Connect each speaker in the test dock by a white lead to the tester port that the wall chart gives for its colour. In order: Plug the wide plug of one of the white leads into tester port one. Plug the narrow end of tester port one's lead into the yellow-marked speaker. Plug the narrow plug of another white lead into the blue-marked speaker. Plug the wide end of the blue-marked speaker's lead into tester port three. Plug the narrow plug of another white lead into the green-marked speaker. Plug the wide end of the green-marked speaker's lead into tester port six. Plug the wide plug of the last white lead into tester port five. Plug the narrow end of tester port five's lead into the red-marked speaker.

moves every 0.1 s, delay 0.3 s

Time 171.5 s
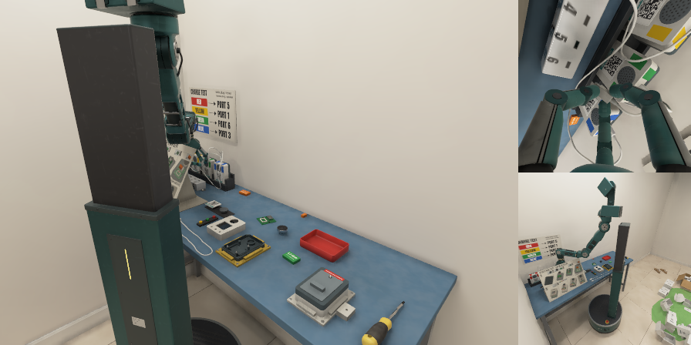C520 R422612607534586537562450561017t500483651i515508652m486508653e419554531

R500501499499500501500
hold
hold
R500501500
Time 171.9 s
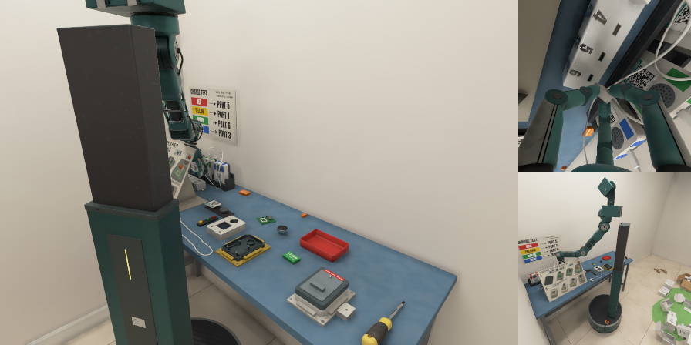C520 R421622604527593527567462564017t500483651i515508652m486508653e420552534

R498505500
R497509501
R498509501
R500506500
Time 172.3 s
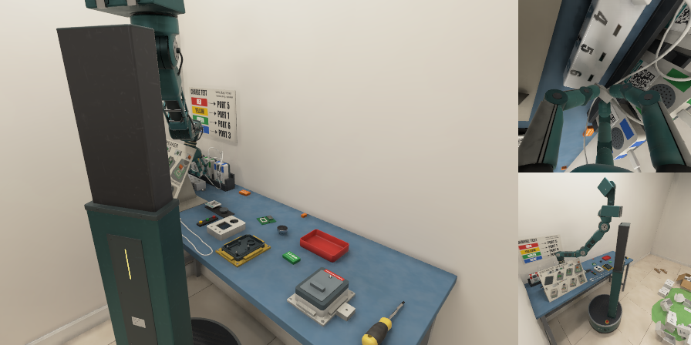C520 R421622603526593526567463565017t500483651i515508652m486508653e421551535

R501504499
R502504498
R501504498
R500504499
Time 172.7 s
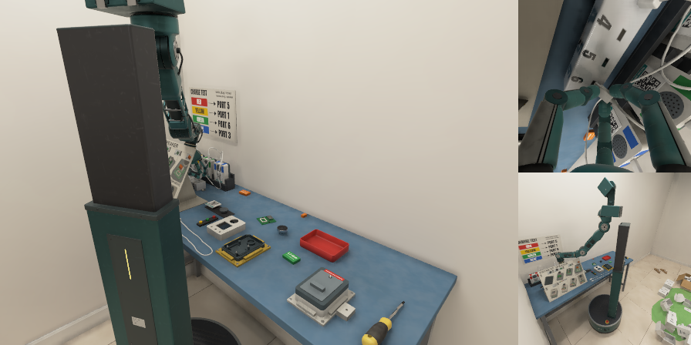C520 R421625604526593526566463565017t500483651i515508652m486508653e420550536

R499502499
R497500498499500501500
R496499496498500502500
R496498496498500502500
